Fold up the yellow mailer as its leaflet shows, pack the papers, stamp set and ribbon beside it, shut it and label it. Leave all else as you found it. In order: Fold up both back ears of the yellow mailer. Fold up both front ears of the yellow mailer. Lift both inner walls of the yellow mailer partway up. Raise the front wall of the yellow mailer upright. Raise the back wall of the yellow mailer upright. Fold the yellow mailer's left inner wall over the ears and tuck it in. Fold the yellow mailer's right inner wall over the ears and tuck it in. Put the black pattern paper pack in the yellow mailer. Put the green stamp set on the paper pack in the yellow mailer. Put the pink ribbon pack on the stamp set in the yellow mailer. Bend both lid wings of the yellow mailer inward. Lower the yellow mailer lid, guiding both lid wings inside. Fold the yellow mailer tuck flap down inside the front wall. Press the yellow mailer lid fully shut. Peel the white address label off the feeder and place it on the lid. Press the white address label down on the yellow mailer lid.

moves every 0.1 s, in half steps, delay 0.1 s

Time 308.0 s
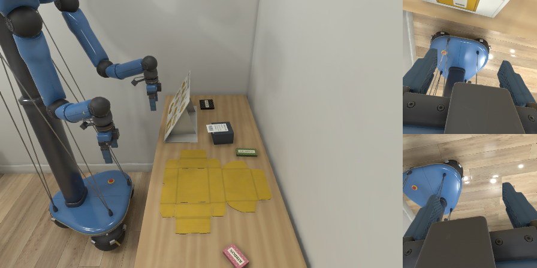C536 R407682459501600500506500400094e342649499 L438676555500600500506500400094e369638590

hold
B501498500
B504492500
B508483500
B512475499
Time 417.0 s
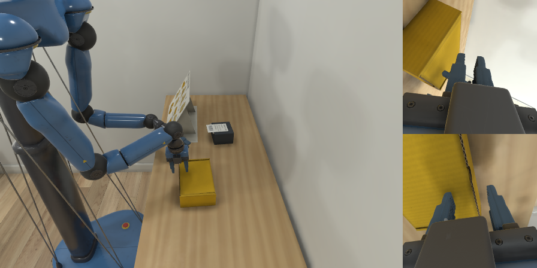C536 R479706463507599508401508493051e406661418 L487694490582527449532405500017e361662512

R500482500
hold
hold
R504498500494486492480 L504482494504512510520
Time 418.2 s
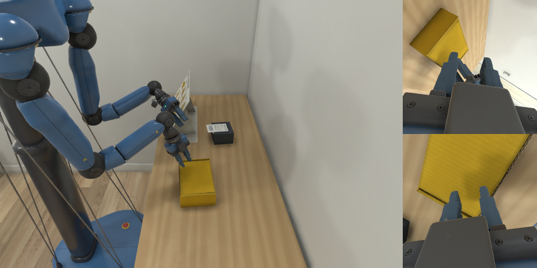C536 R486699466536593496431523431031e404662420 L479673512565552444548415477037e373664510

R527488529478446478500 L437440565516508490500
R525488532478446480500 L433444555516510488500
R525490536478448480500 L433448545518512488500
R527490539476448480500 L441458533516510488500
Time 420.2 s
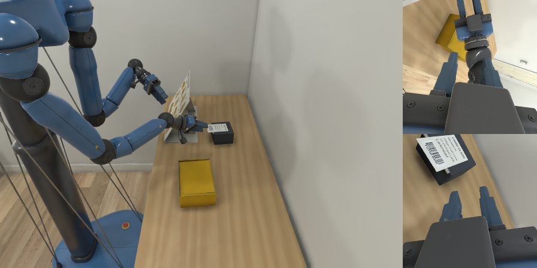C536 R506687523575545548561424478031e410657434 L457655530566554448533417456037e376664507

R499484556481464462500
R497486548485470468500
R497488534489478474500
R498492518494488486500
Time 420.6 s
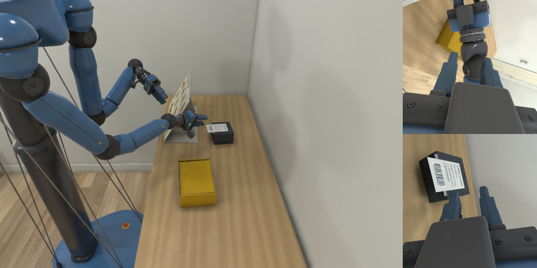C536 R506684535571534562541409502031e412655438 L457655530566554448533417456037e376664507

R500498504498496496500
R500500500
hold
hold
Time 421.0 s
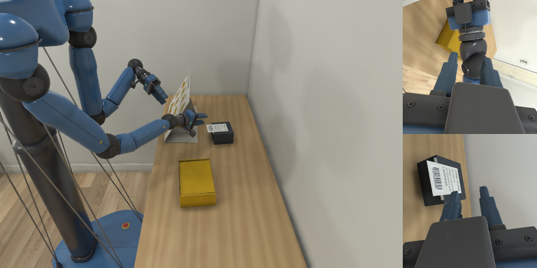C536 R506684536570532563537407505031e413654438 L457655530566554448533417456037e376664507

L500500500
R500508500e500508500 L500508500e500508500
R500522500e500524500 L500522500e500524500
R500536498e500538500 L500536500e500538500
R500548500e500542500 L500548500e498542498
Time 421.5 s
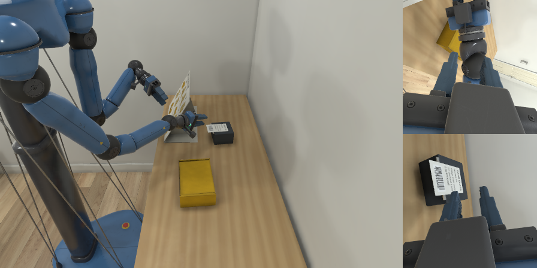C536 R506686536570532563537407505031e413656439 L457657530566554448533417456037e376667507

R500554500e502540502 L500552500e496542494
R500544500e500540502 L500546500e498540498
R500538500e500540500 L500540500e500540500
R500540500e500540500 L500540500e500540500
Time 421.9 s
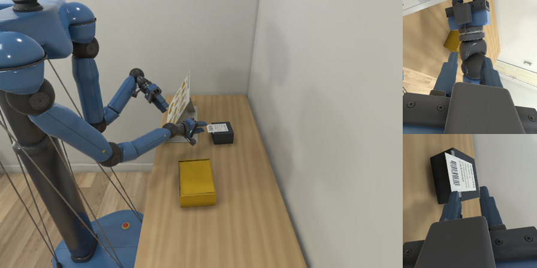C536 R506697536570532563538407505031e413666439 L457668530566554448533417456037e376676506

R500538500e500540500 L500538500e500540500
R500536500e500540500 L500536500e500540500
R500532500e498540498 L500532500e502540502
R500522500e498538498 L498522500e504538506
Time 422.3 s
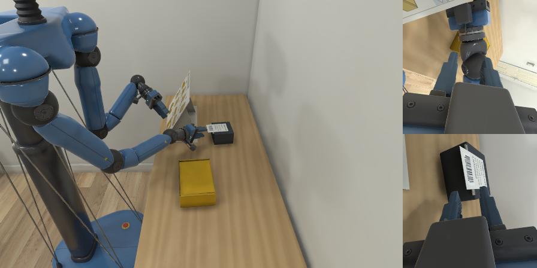C536 R506706536570532563538407505031e413674439 L457677530566554448533417456037e376685506

hold
L500500500
hold
hold
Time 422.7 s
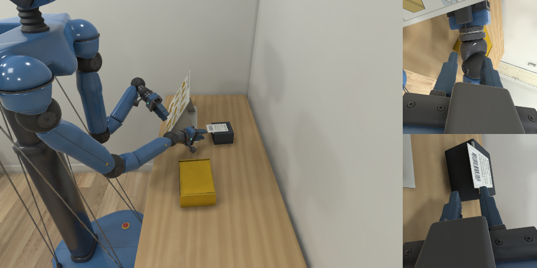C536 R506709536570532563538407505031e413679439 L457680530566554448533417456037e376689507

hold
R498500524
R501500548
R509500556 L500500500
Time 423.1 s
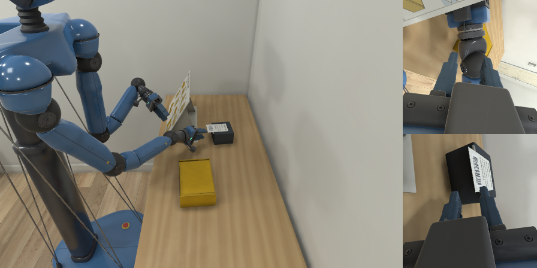C536 R506709540571532563537407505031e414678440 L457680530566554448533417456037e376689507

R517500552
R525500536498500500500
R528500521
R518500508
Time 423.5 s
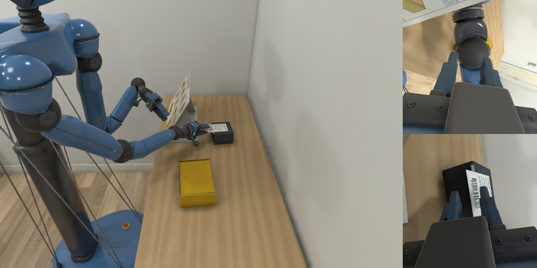C536 R510709549571532563537407505031e420670450 L457680530566554448533417456037e376689507

R506500502
hold
R500498500500500498470
hold
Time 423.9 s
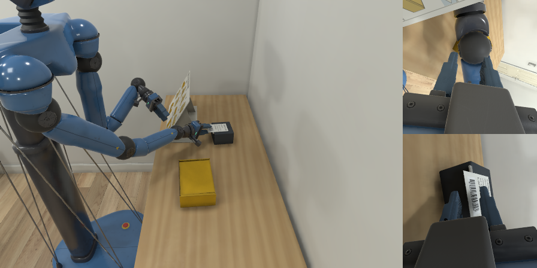C536 R512709550571532563537407506031e423667453 L457680530566554448533417456037e376689507

R500500500500500500500
hold
hold
hold
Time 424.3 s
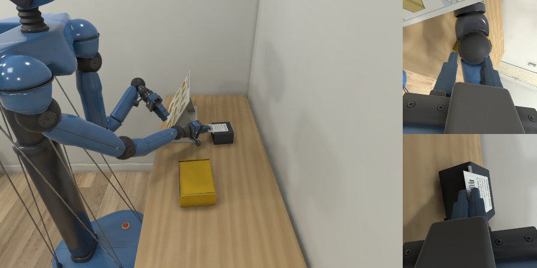C536 R512708550571531563536407505004e423667453 L457680530566554448533417456037e376689507

hold
hold
hold
hold
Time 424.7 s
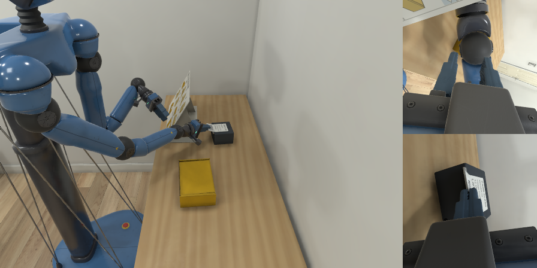C536 R512707550571530563535406505001e423668453 L457680530566554448533417456037e376689507

R496492496
R494464494
R488428488
R482408478
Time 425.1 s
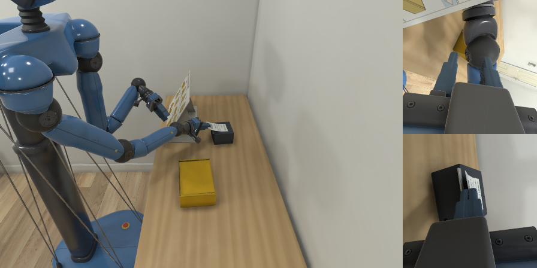C536 R512701549571532563537407506000e421670451 L457680530566554447533417456037e376689507

R477426444
R476454410
R478482390500502500500
R480500382 L504502496502502502500
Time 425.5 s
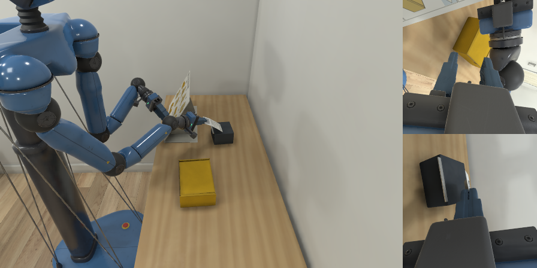C536 R506687535571532563537407506000e414678440 L457680530566554447533417456037e376689507

R480508380 L517508474512506506500
R480508380502502500500 L533514449522512512500
R480508380 L545520435532518515500
R480508382500504498500 L557526431538520515500
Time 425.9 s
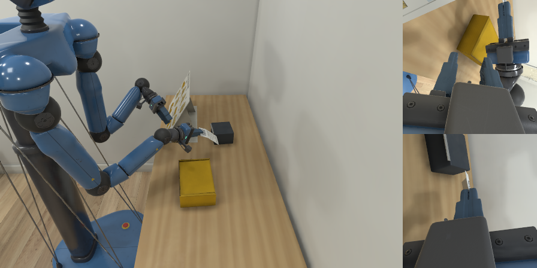C536 R501688509571532563537407505000e403687422 L462682522559564450535425444037e376689509

R480510384 L567528431540520513500
R480510382 L573530433540520511500
R480508378500502500500 L577528432540520509500
R480508378500504500500 L579526432540518507500
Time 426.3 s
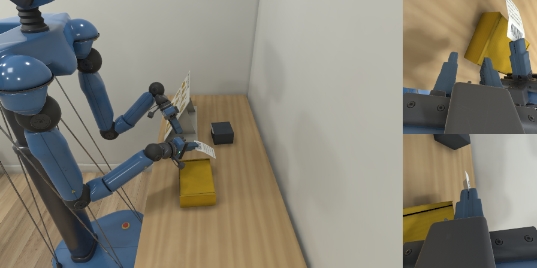C536 R496690483572532562537407505000e389690408 L477689507545582465530449419037e387690515

R480510384 L577526430538518507500
R482510390 L575524431538518507500
R484508406 L569520433538518509500
R489506426 L563516435536518509500
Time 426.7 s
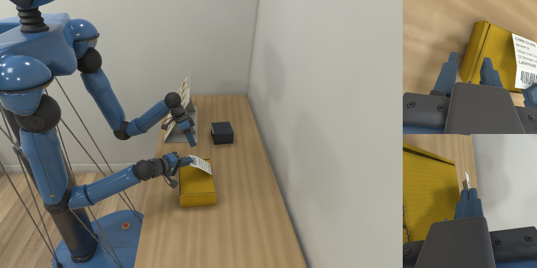C536 R491691459573532561537407504000e374689402 L494694492536592486520477405037e405687511

R495506456 L553510443530516509500
L539504455524512508500
R500502498500502500500 L522502476514506504500
R500500500
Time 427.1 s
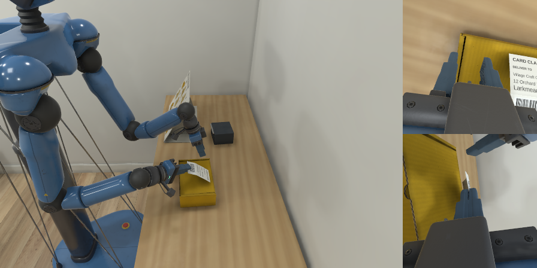C536 R489692451573532561537407504000e369688404 L504696480529596502510499401037e420680501

L500498500
hold
R500502500
R496526500500500502500
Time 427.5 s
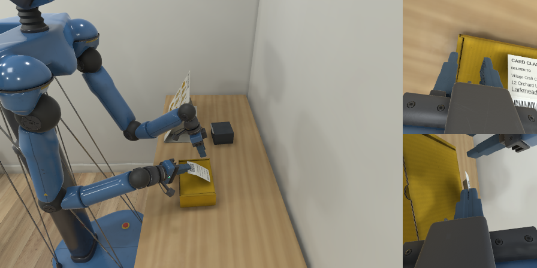C536 R489692451573531560537407504000e369688403 L504696480529596503510500401037e421680500

R490552500 L500500496
R484554500 L501502468500502504500
R480544498 L505504432500502510500
R482536496 L506508414498500512500
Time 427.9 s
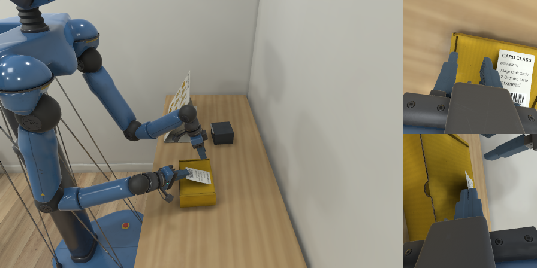C536 R487701451573532560537407504000e366687403 L505697475527596503509500400037e422679499

R488528496 L506512412498500512500
R494518498 L506526420498502512500
L507540430498502510500
L505550458498500510500
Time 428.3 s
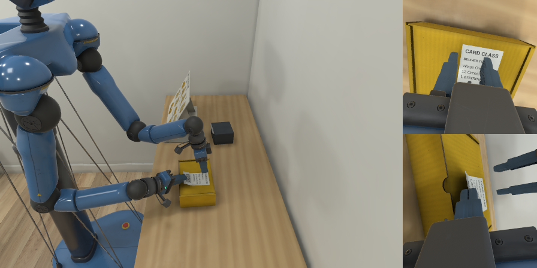C536 R485707451573532560537407504000e363687402 L506701456518598502509500400037e429673490

R500500502500502500510 L502552486498500510500
R500500502500500500509 L500536500498500506500
hold
hold
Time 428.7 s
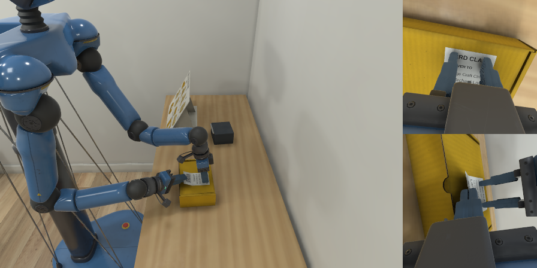C536 R485706451573532560537407504002e363687402 L506709453512599501509500400036e431671488

hold
hold
R498500500
R472498497
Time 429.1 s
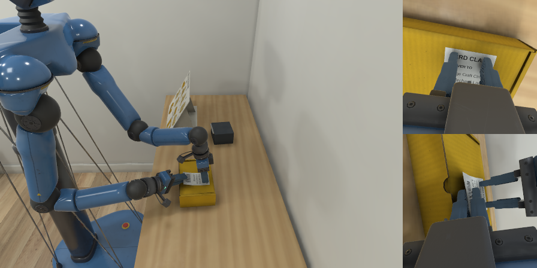C536 R485706451573532560537407504009e363687402 L506710453512599501509500400036e431671488

R444498491500502500500
R455492465500514500500
R485484436500524500500
R507478426500532500500
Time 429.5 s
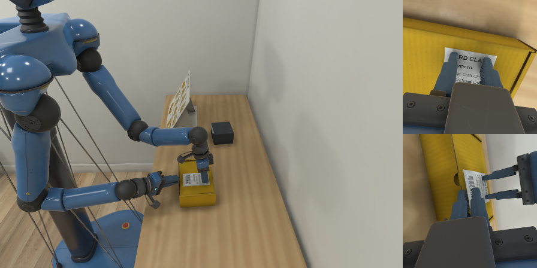C536 R476705445577532555538407501009e353684401 L506710453512599501509500400036e431671488

R515480426500538500500 L498504502
R519482428500538500500 L492490502500500498500
R521480428500538500540 L482476500500500494500
R523478430500540500540 L462478497502500492500
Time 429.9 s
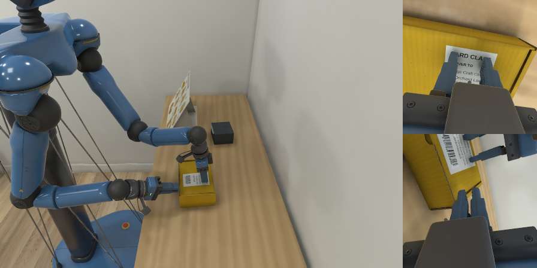C536 R479701429589532532537407491009e347681402 L505708453513599501509500400037e430671488

R523478430500540500540 L444492495502500494500
R525478432500538500540 L458512497
R523480432500538500540 L486528500
R521482440500532498540 L500524502500500500500
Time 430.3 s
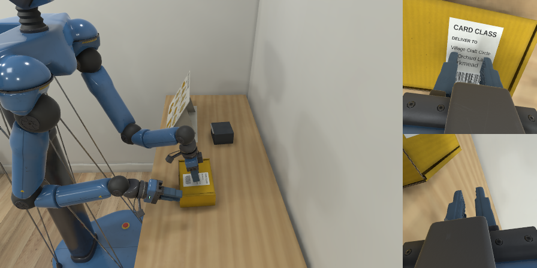C536 R484696414594533506533408481027e349682402 L496708452517598502509500400037e422677490

R519486454500526498500
R511492472500516500500 L494490500500500496500
R504496490 L484474498500500492500
L462476495500500492500
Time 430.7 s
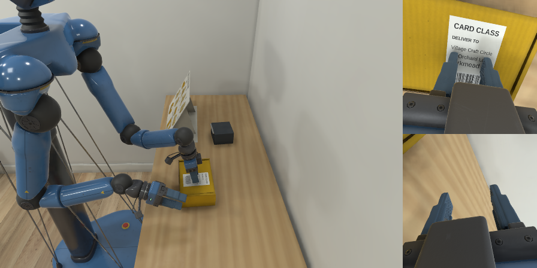C536 R487694405594532491529407476059e352683403 L496708452519598502509500400037e421678490

L442492493
L456512497502500498500
L484528500
L500524500
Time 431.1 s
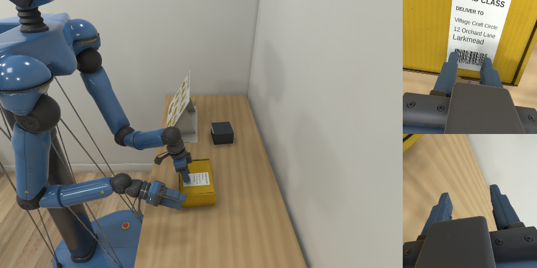C536 R486694405594532491529407476059e352683403 L486708451523597502509500400037e413681492

L502506500
L502480500500500494500
L500454502502500486524
L494436520502500482500
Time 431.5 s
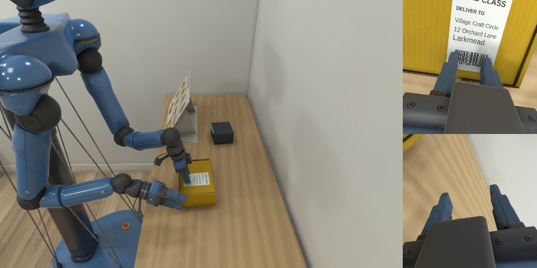C536 R487694406594532491529407476059e352683403 L487707451526597502509500400037e412682492

L491430544502500480500
L487440564502500480500
L484454578502500482500
L482468584502500482500
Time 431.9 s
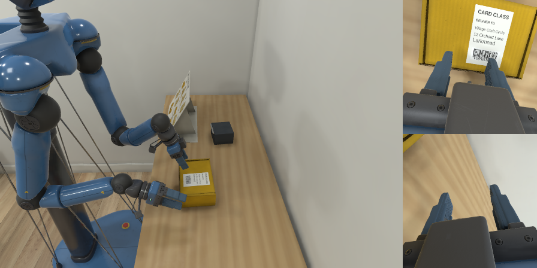C536 R487694405594532491529407476059e352683403 L484693462540592503509499400059e408684496

L480476586504500482500
L480480584504498482500
L482480580502498482500
L485484568502500486500
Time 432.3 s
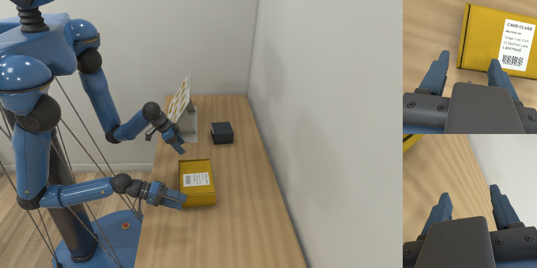C536 R487694406594532491529407476059e352683403 L480688481552585504509499400061e397688506

L487488554504500488500
L493492530
L498498510
hold
